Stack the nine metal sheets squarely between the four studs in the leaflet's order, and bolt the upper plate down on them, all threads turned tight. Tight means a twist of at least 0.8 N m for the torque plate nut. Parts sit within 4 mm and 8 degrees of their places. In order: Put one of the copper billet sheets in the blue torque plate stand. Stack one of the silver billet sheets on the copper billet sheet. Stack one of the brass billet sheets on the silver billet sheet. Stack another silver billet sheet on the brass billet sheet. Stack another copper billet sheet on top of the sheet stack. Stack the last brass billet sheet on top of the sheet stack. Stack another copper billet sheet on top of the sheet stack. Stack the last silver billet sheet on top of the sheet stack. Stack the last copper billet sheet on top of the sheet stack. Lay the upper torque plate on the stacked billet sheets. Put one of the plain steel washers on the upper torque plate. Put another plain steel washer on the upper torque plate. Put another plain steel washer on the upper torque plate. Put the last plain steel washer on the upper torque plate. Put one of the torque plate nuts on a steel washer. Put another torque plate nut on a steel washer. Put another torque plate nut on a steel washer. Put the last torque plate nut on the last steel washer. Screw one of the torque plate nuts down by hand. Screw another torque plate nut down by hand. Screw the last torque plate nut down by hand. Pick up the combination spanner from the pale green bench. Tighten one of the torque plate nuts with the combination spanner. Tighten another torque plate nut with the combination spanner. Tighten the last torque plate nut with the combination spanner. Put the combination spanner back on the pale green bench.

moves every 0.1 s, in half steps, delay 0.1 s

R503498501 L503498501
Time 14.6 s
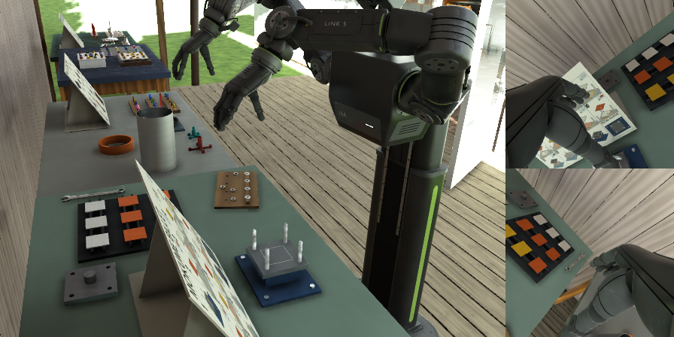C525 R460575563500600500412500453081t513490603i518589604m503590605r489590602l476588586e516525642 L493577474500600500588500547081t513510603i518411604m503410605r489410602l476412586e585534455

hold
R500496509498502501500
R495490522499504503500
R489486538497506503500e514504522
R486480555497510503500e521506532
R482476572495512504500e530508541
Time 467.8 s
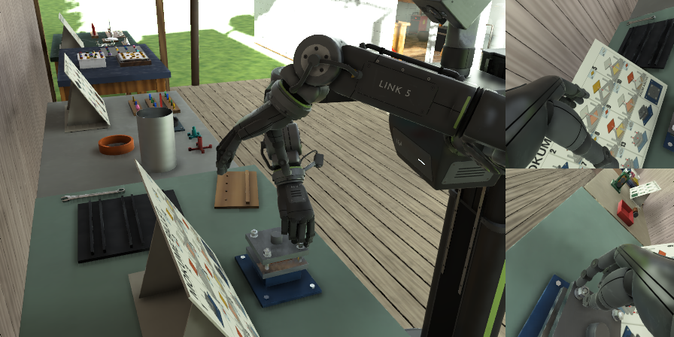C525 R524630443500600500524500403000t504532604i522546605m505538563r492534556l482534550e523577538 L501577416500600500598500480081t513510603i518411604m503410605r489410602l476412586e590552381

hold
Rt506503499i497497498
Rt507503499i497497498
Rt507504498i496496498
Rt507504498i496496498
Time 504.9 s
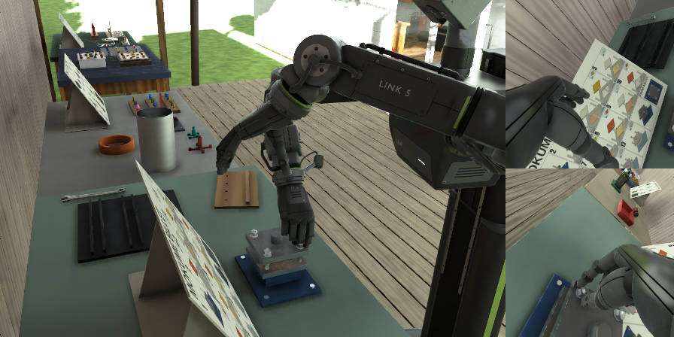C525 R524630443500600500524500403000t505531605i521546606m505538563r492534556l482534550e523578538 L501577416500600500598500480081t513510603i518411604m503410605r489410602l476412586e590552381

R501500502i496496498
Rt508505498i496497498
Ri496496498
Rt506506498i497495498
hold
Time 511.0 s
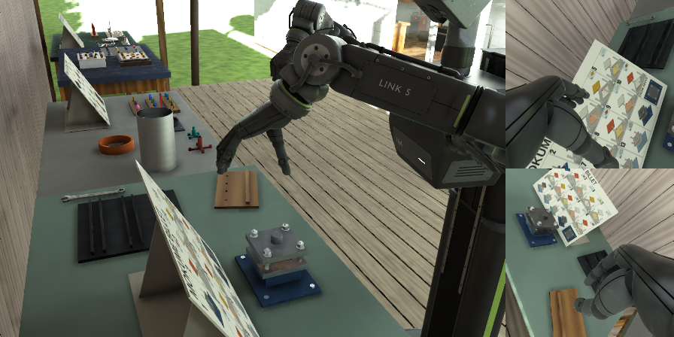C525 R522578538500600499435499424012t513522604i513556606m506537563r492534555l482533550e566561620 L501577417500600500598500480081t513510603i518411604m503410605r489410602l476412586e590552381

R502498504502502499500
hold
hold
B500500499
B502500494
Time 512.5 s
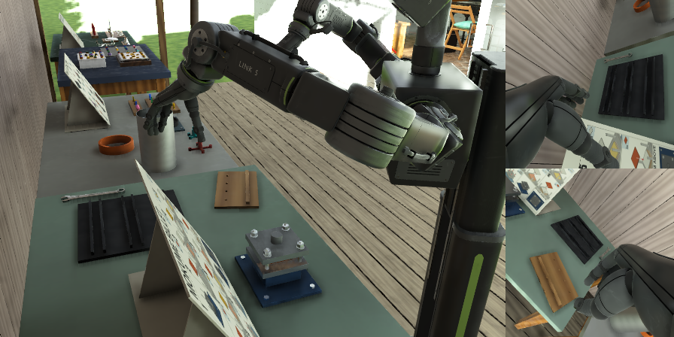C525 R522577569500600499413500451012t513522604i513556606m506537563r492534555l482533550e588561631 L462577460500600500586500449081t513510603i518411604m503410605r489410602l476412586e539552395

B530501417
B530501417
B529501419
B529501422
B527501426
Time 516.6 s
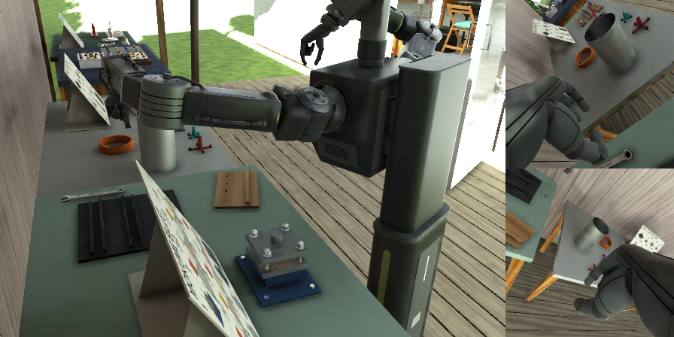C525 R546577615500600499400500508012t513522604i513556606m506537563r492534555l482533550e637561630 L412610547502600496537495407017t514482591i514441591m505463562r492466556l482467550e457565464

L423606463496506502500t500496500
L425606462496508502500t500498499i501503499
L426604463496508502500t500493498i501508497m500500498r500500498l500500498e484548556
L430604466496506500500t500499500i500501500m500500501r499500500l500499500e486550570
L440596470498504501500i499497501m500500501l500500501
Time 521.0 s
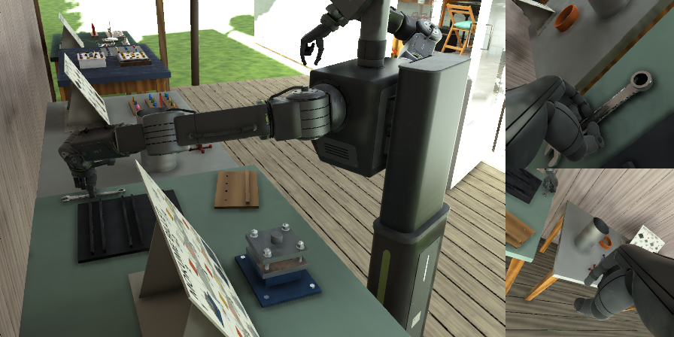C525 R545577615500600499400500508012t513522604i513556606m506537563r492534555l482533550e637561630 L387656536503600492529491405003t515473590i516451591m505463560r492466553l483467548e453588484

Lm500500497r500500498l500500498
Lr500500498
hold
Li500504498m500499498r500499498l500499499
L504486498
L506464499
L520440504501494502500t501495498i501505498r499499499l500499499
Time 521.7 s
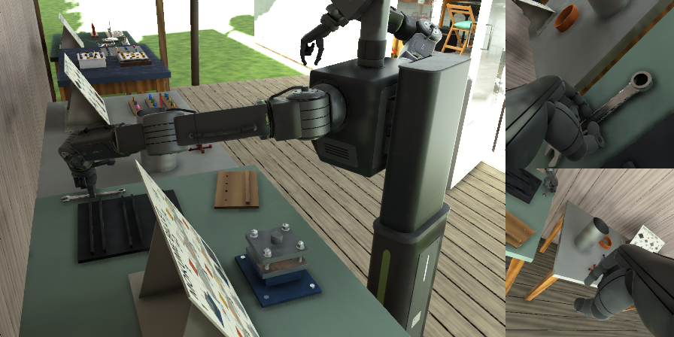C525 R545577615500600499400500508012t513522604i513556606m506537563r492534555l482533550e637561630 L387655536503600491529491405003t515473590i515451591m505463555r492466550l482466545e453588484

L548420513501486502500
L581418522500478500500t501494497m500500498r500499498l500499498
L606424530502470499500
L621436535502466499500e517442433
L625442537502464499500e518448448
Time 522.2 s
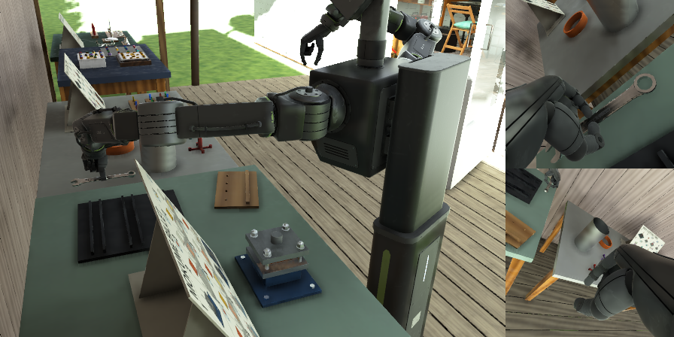C525 R545577615500600499400500508012t513522604i513556606m506537563r492534555l482533550e637561630 L397642539503600491539491408003t515473591i516453591m505462553r492465548l482465543e455577470

L628444538502464499500
L628444538501464497500
L628444538501464497500
L628444538499464498500
L625444537500464500500
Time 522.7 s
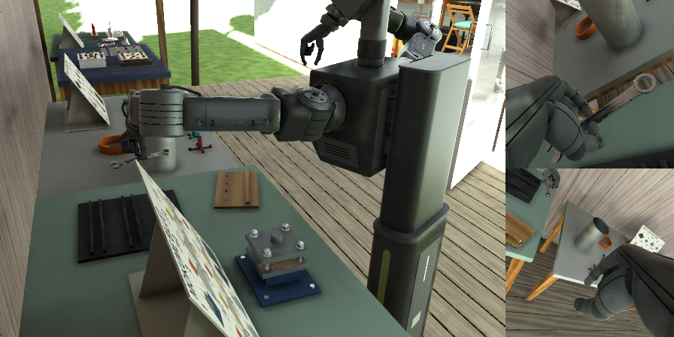C525 R545577615500600499400500508012t513522604i513556606m506537563r492534555l482533550e637561630 L423630547505600493561492421003t515473591i516453591m505462553r492464547l482465543e458569461

L625444537500464500500e496460535
L625444537500464500500
L622446536500464500500
L610452533499468498500
L589460525499474498500e501450564
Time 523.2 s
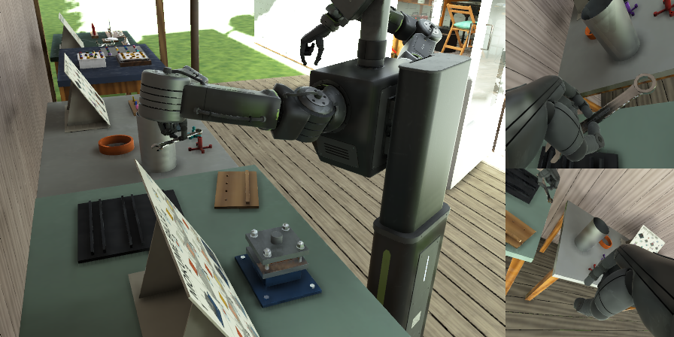C525 R545577616500600499400500508012t513522604i513556606m506537563r492534555l482533550e637561630 L449619555506600495579492440003t515473591i516453591m505462553r492464547l482465543e457561467

L563472517499482498500e503456549
Le504468529
hold
hold
hold
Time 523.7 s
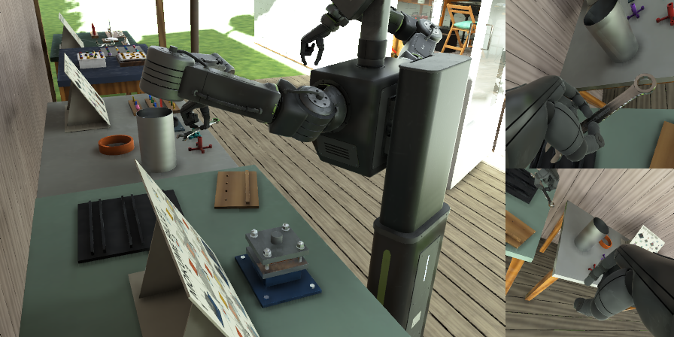C525 R546577616500600499400500508012t513522604i513556606m506537563r492534555l482533550e637561630 L461614559507600496586492450003t515473591i516453591m505462553r492464547l482465543e458554476

hold
L502498499
B498501501
B492503506
B483505512
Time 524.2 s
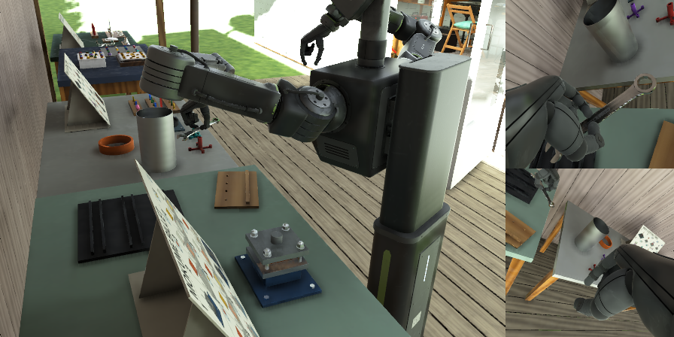C525 R545578615500600499400500508012t513522604i513556606m506537563r492534555l482533550e637561630 L461614558508600496586491450003t515473591i516453591m505462553r492464547l482465543e458554476

B473508518
B464510524
B456513530
B449514535
B443516539
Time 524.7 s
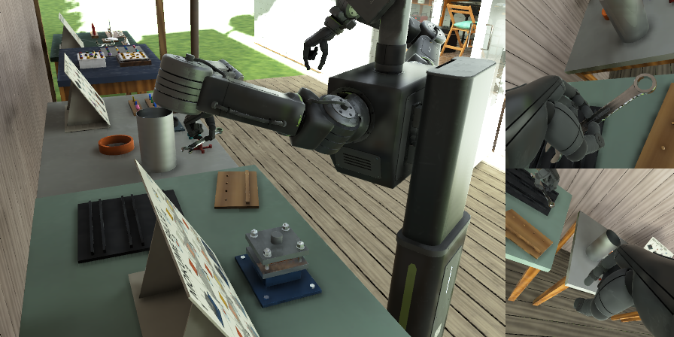C525 R547577596500600499400500499012t513522604i513556606m506537563r492534555l482533550e636561620 L467614532508600496590491458003t515473591i516453591m505462553r492464547l482465543e469554453

B439517543
B435518545
B432519547
B430519547
B431519547
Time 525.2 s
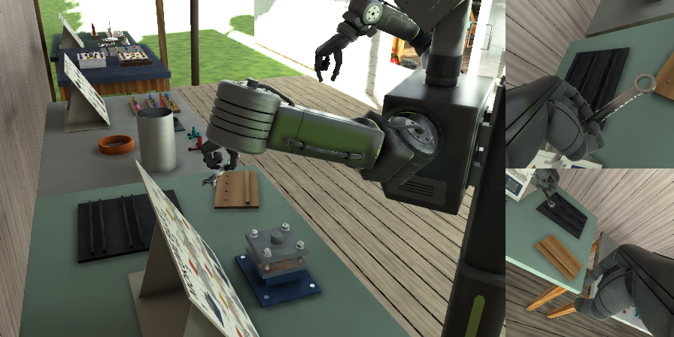C525 R552577561500600499401500483012t513522604i513556606m506537563r492534555l482533550e637561599 L484614485508600498596491473003t515473591i516453591m505462553r492464547l482465543e497554409

B432518546
B435518545
B439517542
B445516538
B452514533
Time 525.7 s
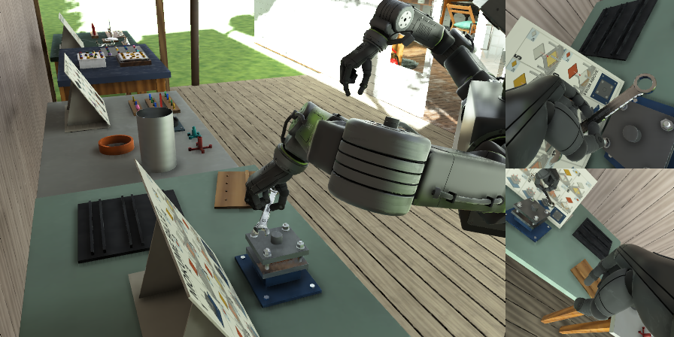C525 R564577526500600499405500468012t513522604i513556606m506537563r492534555l482533550e641561578 L509614440509600499599491488003t515473591i516453591m505462553r492464547l482465543e535554367

B459512528
B467509523
B476507517
B485505510
hold
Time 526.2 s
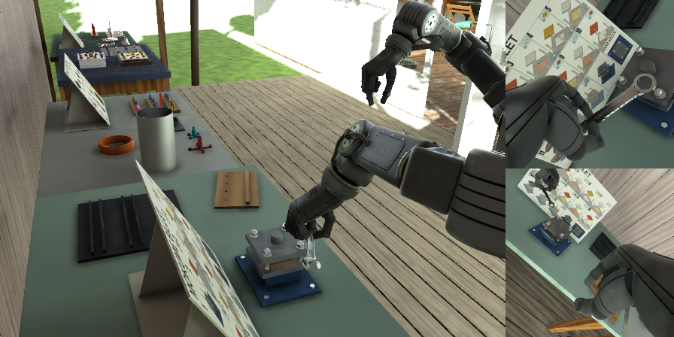C525 R573577509500600500409500460012t513522604i513556606m506537563r492534555l482533550e645561565 L525614418508600500600492497003t515473591i516453591m505462553r492464547l482465543e560554346

hold
hold
Lt501493497i500503500
hold
hold
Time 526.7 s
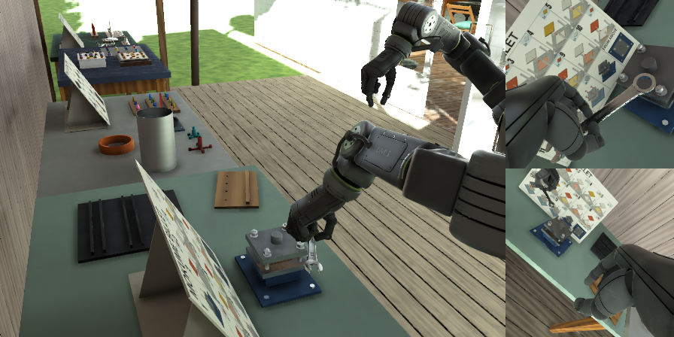C525 R572578509500600499409500459012t513522604i513556606m506537563r492534555l482533550e646561564 L525614418509600500600491497003t515473591i515452592m505462553r492464547l482465543e562554344

hold
hold
Li501505498
Rt505502500i499505500m500499501
Rt526514497i500519500m499502516r500499507l500500501
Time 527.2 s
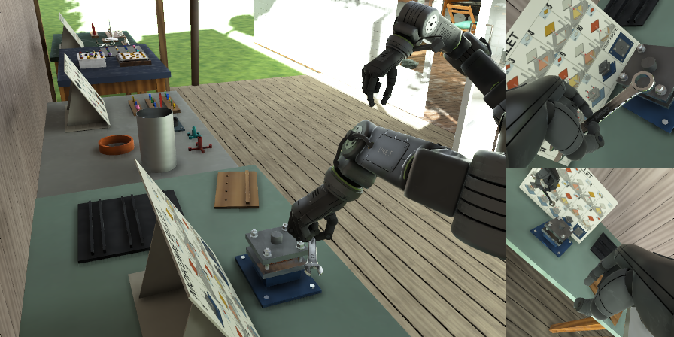C525 R573577508500600499409500459012t513522604i513556606m506537563r492534555l482533550e646561564 L525614418509600500600491497003t515472591i515452592m505462553r492464547l482465543e562554344

Rt540530486i503544492m497529540r498510532l499501515
Rt537544472i507553481m495574533r494547545l492521535
Rt514549464i507540480m499586505r493583521l484558528
Rt495538470i507520486m501562483r495576494l484568504
Rt490520484m502519489r500535488l491542492
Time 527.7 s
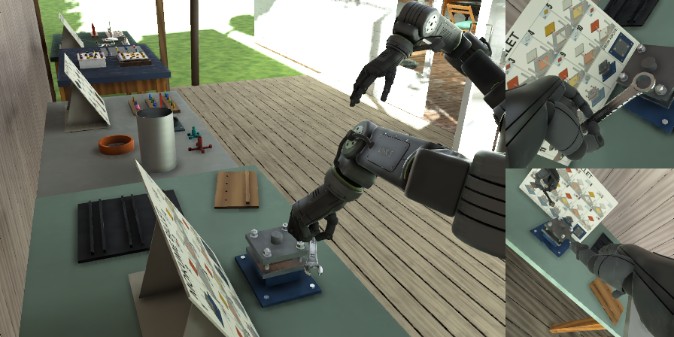C525 R573577508500600499409500459028t559573572i519614588m502614598r485596600l471570589e646561564 L526614418509600500600491497003t515473591i515452592m505462553r492464547l482465543e562554344

Rt493507495i501500500m501502499r501508493l499511494
Rt498494505i495480515m500480512r501491506l500500499
Rt494482510i492453522m500438509r502459512l502481509
Rt486470510i494434516m501421483r504427493l510449502
Rt475464501i498447505m502439461r505432463l513441481
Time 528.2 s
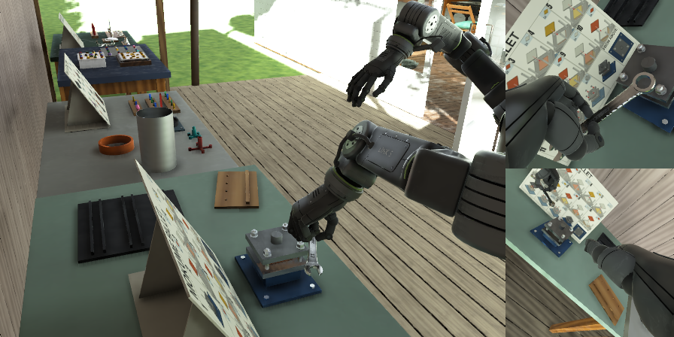C525 R573577508500600499409500459000t546574572i515586605m503580605r487588600l468585584e646561564 L526614418509600500600491497003t515473591i515452592m505462553r492464547l482465543e562554344

Rt477470495m502474466r505463459l510459465
Rt483480494i501487498m501494485r502491475l507486472
Rt491489498i500494499m500498494l503498489
Rt497496499i500494498m500500496r500500495l501500495
R490506498498500501500t499498499i500497499m500500497
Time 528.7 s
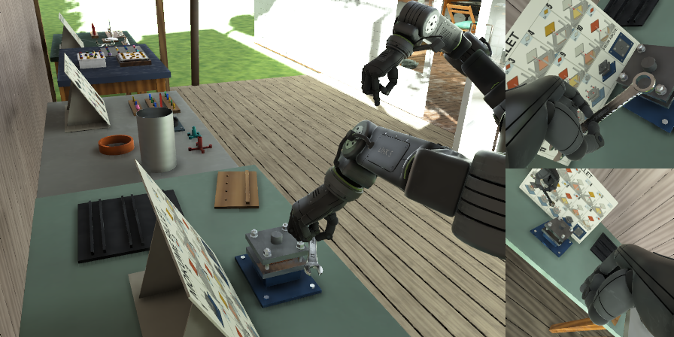C525 R573577508500600499409500459000t519538569i514542605m505536565r492533559l481532553e646561564 L526614418509600500600491497003t515473591i515452592m505462553r492464547l482465543e562554344

R472516495497498503500i500499500
R443530495494496505500
R418542494491494509500
R400552493487492510500 L497500512
R393556492485492511500 L489504534499500498500e479484540
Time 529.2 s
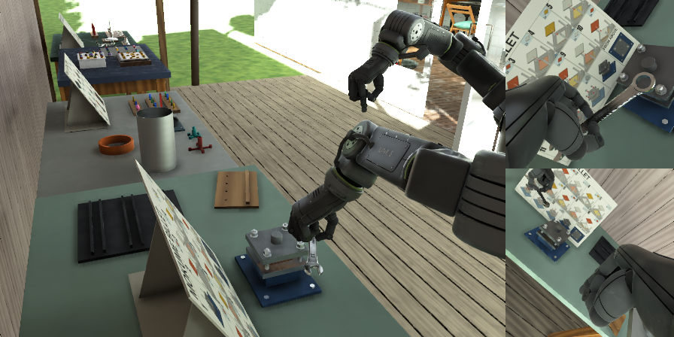C525 R563582507498600495410496457000t518537568i514540604m505537563r492534555l482532550e642562564 L526614418509600500600491497003t515473591i515452592m505462553r492464547l482465543e562554344

R388560492484492514500 L476510562497500497500e464468576
R387560493484492514500 L464514589496502495500e453466609
R385562493484492514500 L455516609495502494500e448478627
R385562493484492514500 L452518621495502494500e449494638
R384562492485492516500 L451518624495500494500e455508642
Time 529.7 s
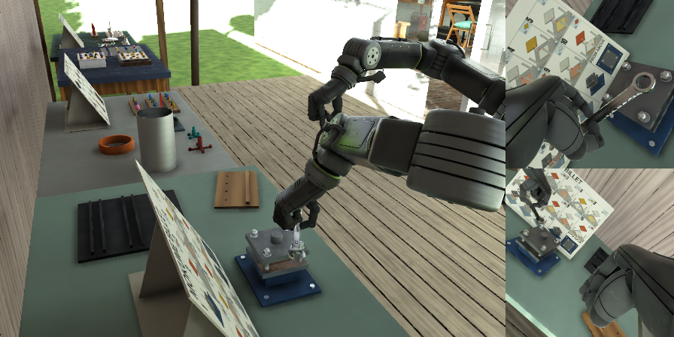C525 R539595505491598484413485452000t518537568i515540604m505537563r492534555l482532550e628564562 L519617433512599497599488497003t515473591i515452592m505462553r492464547l482465543e555549359

R386560491485492516500 L451520624495502494500
R386560491487492515500e413540465 L450518626496502495500
R386560491486494513500 L450518626496502495500
R384560492486494513500 L451520624496502495500
R384560492484494514500 L453522618496502495500
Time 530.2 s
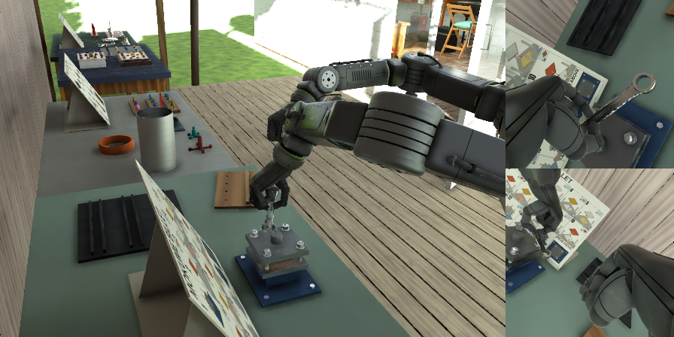C525 R515607504485595473418473449000t518537568i515540604m505537563r492534555l482532550e611572556 L508621459517598492598482497003t515473591i515452592m505462553r492464547l482465543e547552388

R386558491484492514500 L462528599496502495500
R390558491486494513500 L473532572
R405552491488494512500 L485530540500500500500
R424542488492496510500 L494518516
R451528489493498508500
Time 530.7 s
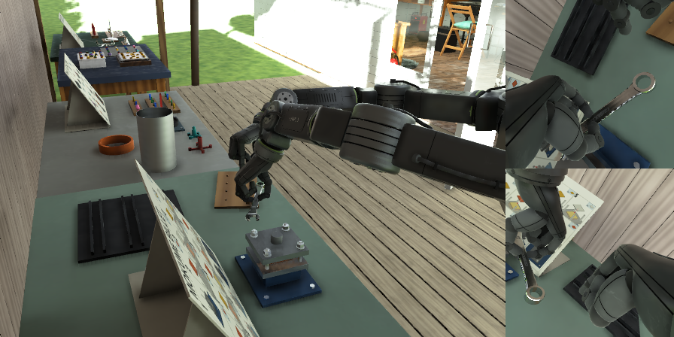C525 R492619502480591463424462448000t518537568i515540604m505537563r492534555l482532550e592586542 L501627476521597489598479497003t515473591i515452592m505462553r492464547l482465543e548563411

R475514494
hold
hold
hold
Lt501494497i501505497
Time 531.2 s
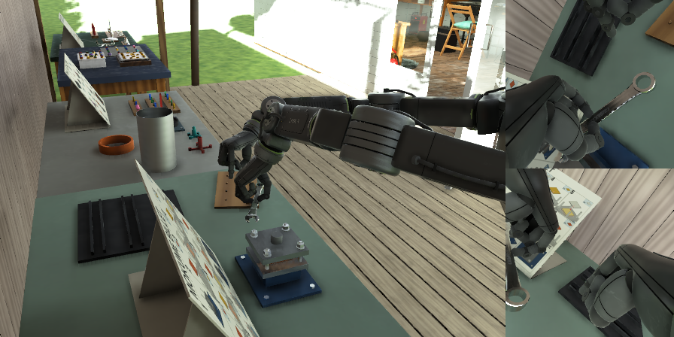C525 R487622501478589460425458449000t518537568i515540604m505537563r492534555l482532550e587591535 L501627476520597489598480497003t515473591i515452592m505462553r492464547l482465543e548564412

hold
hold
R504496494 L503498497
L502498495
hold
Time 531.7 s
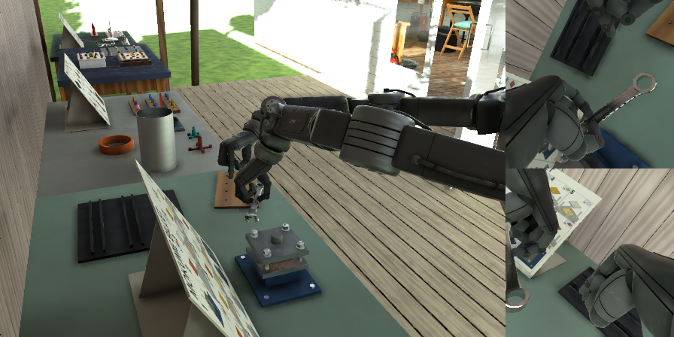C525 R487622501478589460425458449000t518537568i515540604m505537563r492534555l482532550e587591535 L501627476520597489598479497003t515473591i516453592m505462553r492464547l482465543e548564412

hold
R503498497
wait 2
R503508497 L503510497499498489500
R503520497 L503520497500496480500
R504528498 L503528497500496480500e501532522
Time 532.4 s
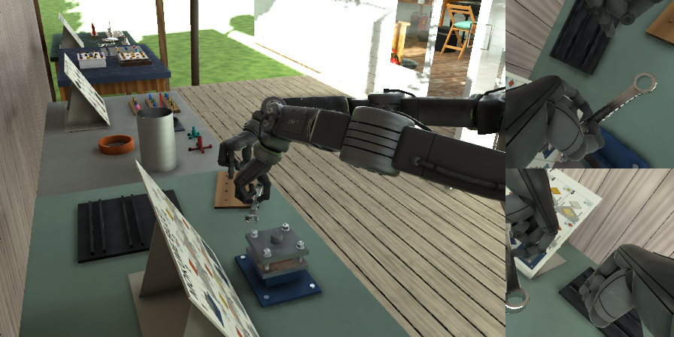C525 R487622501478589460425458449000t518537568i515540604m505537563r492534555l482532550e587591535 L501628476523597489597477497003t515473591i516453592m505462553r492464547l482465543e548564412

R504530498 L503526497500498487500e500524520
R504520498 L503518497
L503508497
hold
R503498497
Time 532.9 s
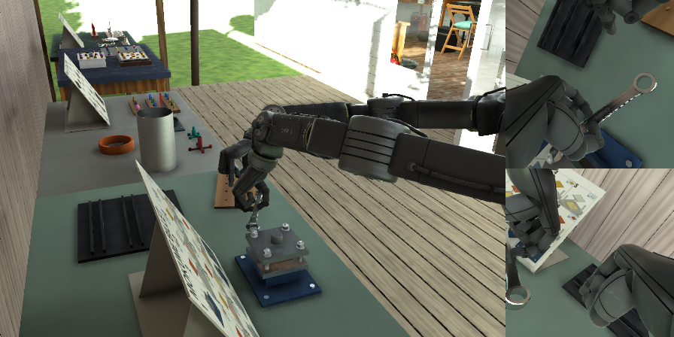C525 R487627501478589460425458449000t518537568i515540604m505537563r492534555l482532550e587594534 L501632476530595490595469498003t515473591i516453592m505462553r492464547l482465543e548568414

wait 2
R507500490 L502498495499500498500
R511504482
R514506474e505498506 L503498492
R513508472 L502498490
R513508472 L502498490
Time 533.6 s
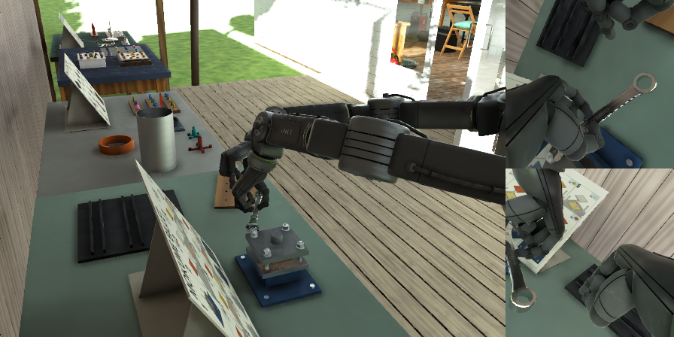C525 R488628499478589460425458449000t518537568i515540604m505537563r492534555l482532550e588594535 L501633475531594489595468498003t515473591i516453592m505462553r492464547l482465543e548568414

R512508474 L502498490
R511504480
hold
hold
hold
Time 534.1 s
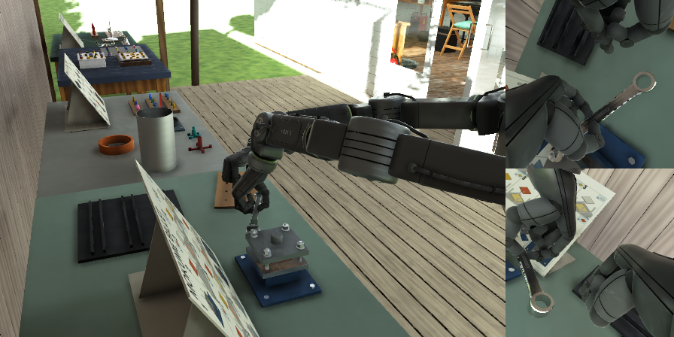C525 R489629494478589460425458449000t518537568i515540604m505537563r492534555l482532550e589594536 L501633474531594489595469498003t516473591i516453592m505462553r492464547l482465543e547568412

hold
L503498492
L504498489
L504500485
L506500484
L505500487
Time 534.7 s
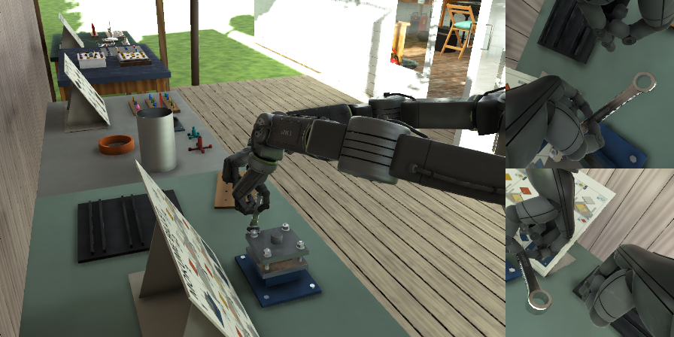C525 R489629494478589460425458449000t518537568i515540604m505537563r492534555l482532550e589594536 L502633473531594489595469498003t515473591i516453592m505462553r492464547l482465543e547568411

hold
hold
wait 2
R516504492
R532508488
R543510484503500501500
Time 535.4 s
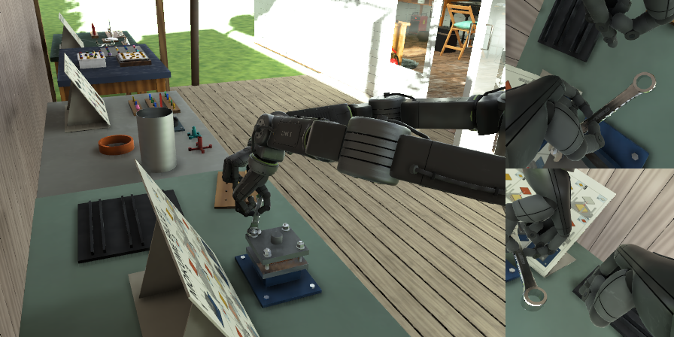C525 R490630494478589460425458449000t518537568i515540604m505537563r492534555l482532550e589594536 L502633472531594489595468498003t515473591i516453592m505462553r492464547l482465543e547567410

R546508485
R542504487
R538502491500500500500
R531500495500504500500 L503498497500502500500
R525500497500508500500 L505498497500504500500
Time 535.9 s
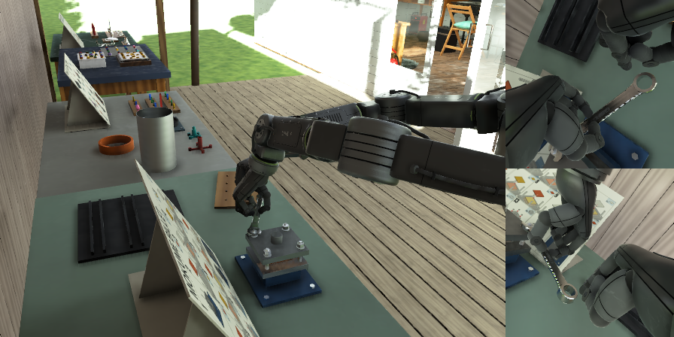C525 R498631492477589461425458449000t518537568i515540604m505537563r492534555l482532550e595594543 L502633472531594489595468498003t515473591i516453592m505462553r492464547l482465543e547567410

R525498497500514500500 L507498497500508500500
R529498496500518500500 L510498498500510500500
R531496495500520500500e511444519 L510498498500514500500
R529498491500518500500e506432513 L512498497500514500500
R526498486500516500500e493412499 L512498497500514500500e497502495
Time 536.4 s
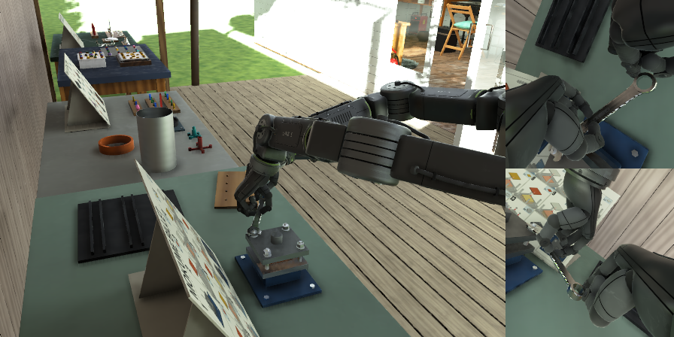C525 R503632492473589464420458456000t518537568i515540604m505537563r492534555l482532550e599588548 L503633471531594487595468493003t515473591i516453592m505462553r492464547l482465543e546567409

R526500486497514499500e481392482 L512500497500514500500e499500494
R526500479497512499500e467370456 L512498497500514500500
R528498494499514498500e463358433 L511498495500514500500
R526496504502516499500e473390442 L511498495500514500500
R525496511504518500500e490432465 L511498495500514500500
